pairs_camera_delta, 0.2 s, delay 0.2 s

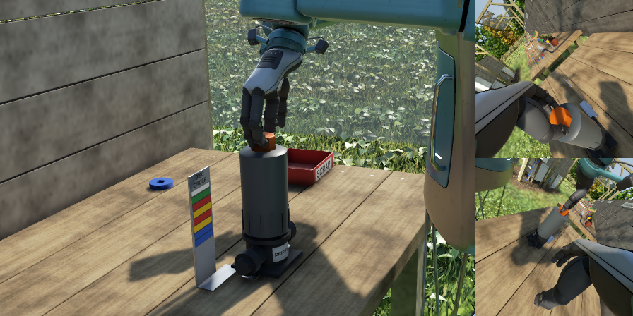R 73 -64 1321, 5 95 29, -42 29 -86, 69, tips 15 5 125, 21 88 126, 4 89 125. L 43 -37 1068, 4 96 29, 49 -27 83, 34, tips 16 -23 124, 22 -73 126, 4 -70 125. Base. Camera 509, -5 -95 -30

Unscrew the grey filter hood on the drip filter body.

R: position x=+0 y=+1 z=+0 rotation rx=+0.0 ry=+0.0 rz=-0.1 grip=+1 thumb thumb_x=+0 thumb_y=+0 thumb_z=+0 index index_x=+0 index_y=+0 index_z=+0 middle middle_x=+0 middle_y=+0 middle_z=+0 | L: position x=-1 y=+0 z=+1 rotation rx=+0.3 ry=-0.5 rz=-0.1 grip=+7 thumb thumb_x=-1 thumb_y=+5 thumb_z=+0 index index_x=+0 index_y=-4 index_z=-1 middle middle_x=+0 middle_y=-4 middle_z=+0 | base forward=+0 left=+0 turn_left=+0.0
